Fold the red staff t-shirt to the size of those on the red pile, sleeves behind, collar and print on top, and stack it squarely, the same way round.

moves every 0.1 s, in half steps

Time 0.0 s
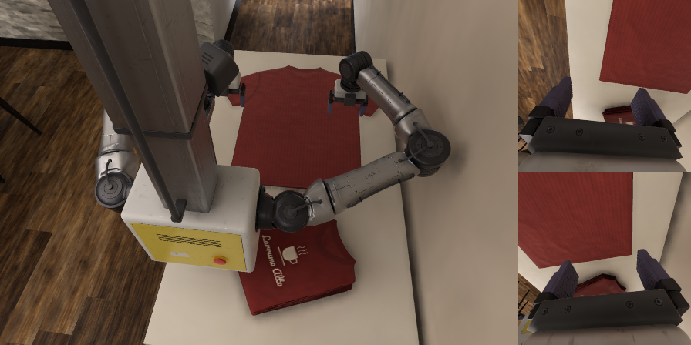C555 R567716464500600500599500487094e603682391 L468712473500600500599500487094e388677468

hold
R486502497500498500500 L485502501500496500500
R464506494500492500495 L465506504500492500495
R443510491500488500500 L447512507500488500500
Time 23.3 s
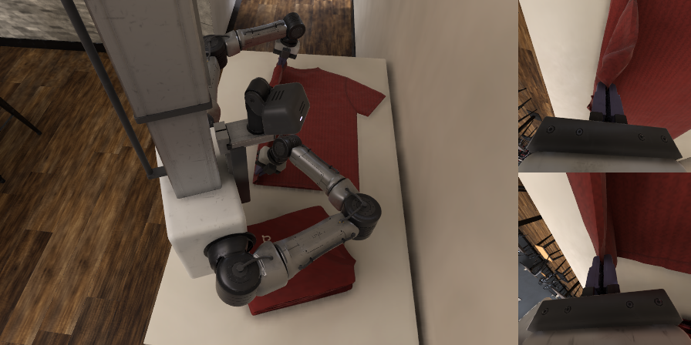C555 R493763437446584508583554489003e563719365 L517739557475597503596525486004e453701525

R482500509500492500500 L448500515500492500500 B500500479
R480500509500492500500 L450500514500492500500 B500500480
R482500509500492500500 L452500515500492500500 B500500481
R484500508498494501500 L456500514500494500500 B500500482
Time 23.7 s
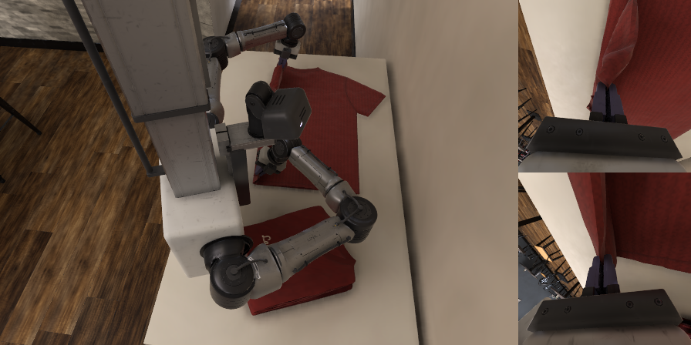C555 R493763436447584508584554489003e560719363 L517739557476597503596525486004e453702526

R486500507498494501500 L458500513501494502500 B500500483
R488500507500494500500 L462500512501494502500 B500500485
R488500507501494502500 L466500510498494501500 B500500486
R489500506501496502500 L469500509498496501500 B500500488
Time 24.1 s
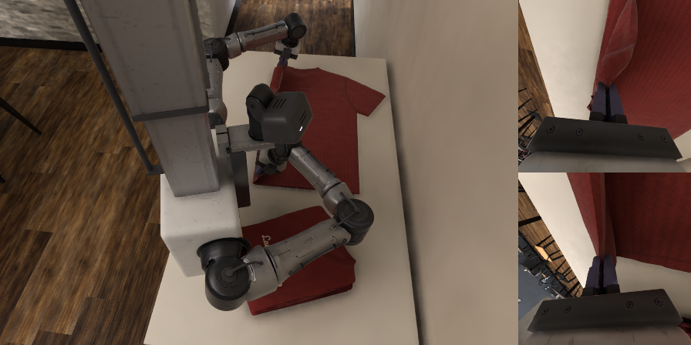C555 R493763436447584507584554488003e558719362 L518739557475597503596525486004e454704525

R491500505500496500500 L476500509500496500500 B500500490
R493500505 L479500508 B500500491
R493500505500498500500e496494508 L483500506500498500500 B500500493
R496500501500498500500e499490504 L486500503501498502500 B500500495
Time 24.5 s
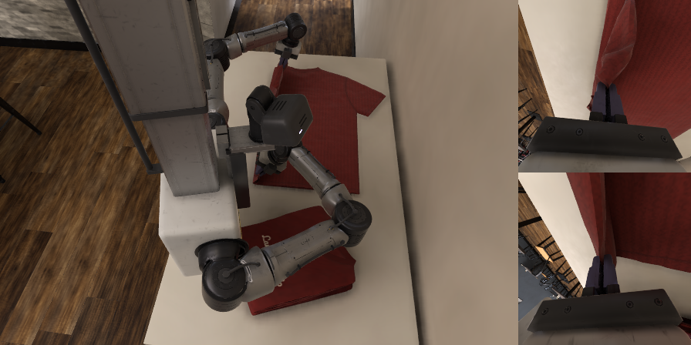C555 R494763436447584508583554488003e556719361 L518739557475597503596525486004e454704525

R498498501e499498503 L491500503 B500500497
Re500502500
hold
L500500500500500500500
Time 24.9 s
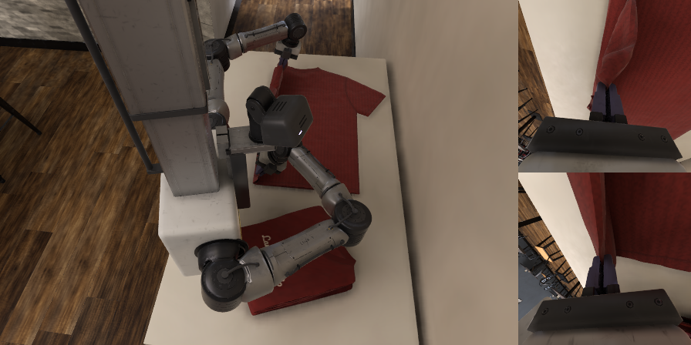C555 R494762436447584508584554488003e556718361 L518739557475597503596525486004e454705525

R500500500
hold
hold
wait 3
R503500501501500504500 L511502500501500504500
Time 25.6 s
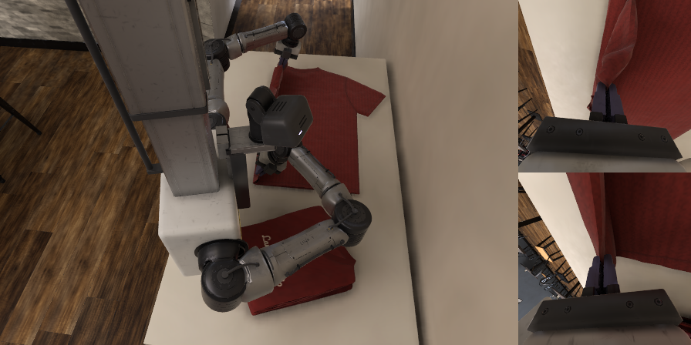C555 R494762436447584508583554488003e556719361 L518739557475597503596525486004e454705525

R503500501500500506500 L521506499501500508500
R507500502501498508500 L529508498502498510500
R507500502502498510500 L532510499502498510500
R508502499502500512500 L535516498502500512500
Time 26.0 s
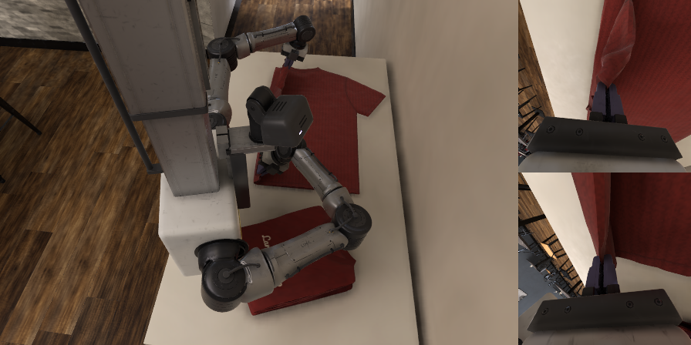C555 R495763437441581508580559489003e556722359 L524741557468595504594532487004e462703526

R508504499502500512500 L538520494503500514500
R512506498502500512500 L542524493503500514500
R514508497500500513500 L545528494503500514500
R512508498501500515500 L543534495502500516500
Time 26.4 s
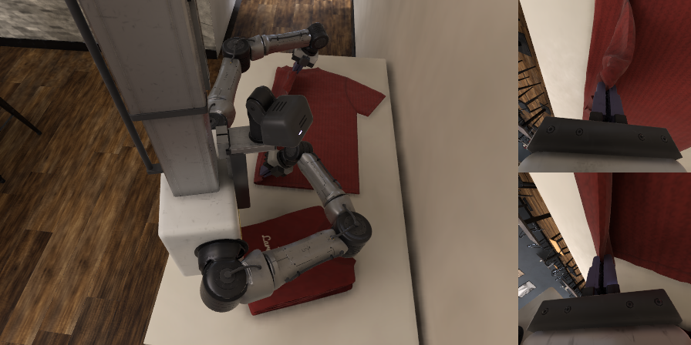C555 R497764436434575509574566490003e557727356 L534747555458591506590542488004e474703525

R510510498503500514500 L540536494502500518500
R510512498503500514500 L537540495502500518500
R510512498500500513500 L532542495505500519500
R508512499500500513500 L528544496505500519500
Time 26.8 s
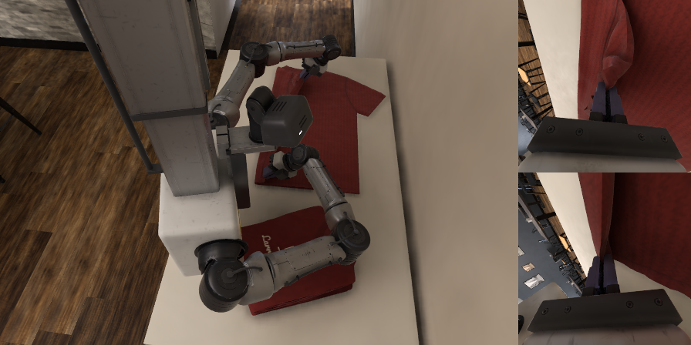C555 R500766436427568510567573491003e556733353 L541756554445583507583555489004e489705521

R506512498502500512500 L526544497503502520500
R504512499502500512500 L518542498503500520500
R504512499502500512500 L514542497502500518500
R503510501502500512500 L510540498502500518500
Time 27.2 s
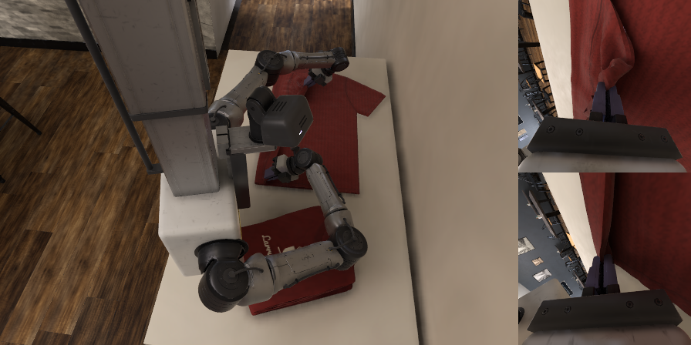C555 R501769436422562511561579492003e555739351 L545764554435576508575565490004e503711515

R503510501502500510500 L506536500502500518500
R502508499501500508500 L504532501502502516500
R500508500501500508500 L504528499502502512500
L502516499503500508500
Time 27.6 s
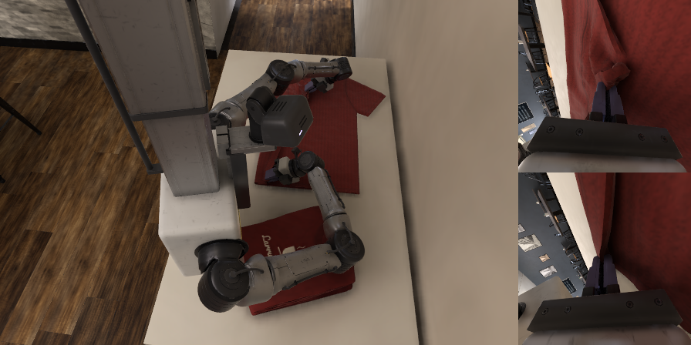C555 R501771436418556511556583493003e553743350 L546772553427567510567574491004e512717509

hold
hold
L500500500
hold
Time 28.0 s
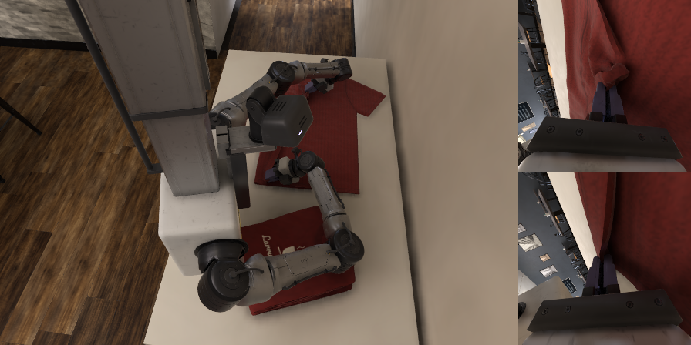C555 R501771436418556511556583493003e553743350 L546772554426567510566574492004e513718509

R499500498
hold
hold
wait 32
R506500500
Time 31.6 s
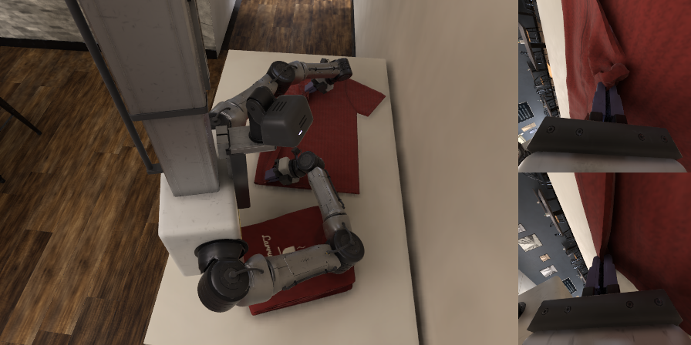C555 R501771436418556511556583493003e553743350 L546772553426567510566574491004e513718509

R512500498
R514500497
R512500498
R508500499
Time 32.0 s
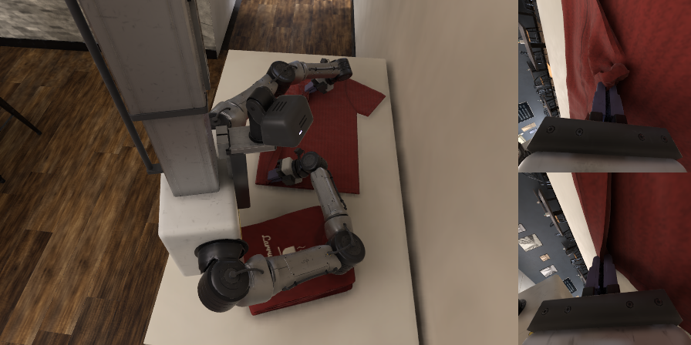C555 R503771435418556511556583493003e554743350 L546772553426567510566574491004e513718509

R506500500500500500510 L498500501500500500510
R504500501500500500505 L500500500500500500505
R504500499500500500511 L500500500500500500511
R502498499
